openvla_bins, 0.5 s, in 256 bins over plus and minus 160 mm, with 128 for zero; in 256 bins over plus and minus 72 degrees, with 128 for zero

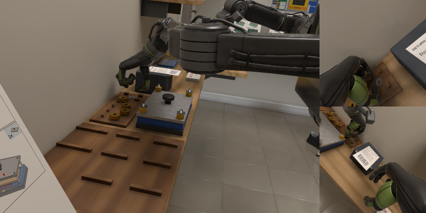R 143 -167 1082, -10 93 36, -99 -7 -9, 43, tips 15 18 125, 24 75 126, 6 76 125, -10 40 66, -22 39 60. L -86 -50 935, -10 93 35, 95 19 -25, 16, tips 17 -25 106, 17 -69 108, 6 -44 74, -10 -40 66, -21 -39 60. Base. Camera 327, 10 -93 -35

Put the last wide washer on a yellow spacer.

128 128 128 128 128 128 113 128 128 128 128 128 128 128 128 128 128 128 128 128 128 128 127 136 132 128 128 128 43 128 128 128 128 128 128 128 128 128 128 128 128 128 128 128 128 128 128
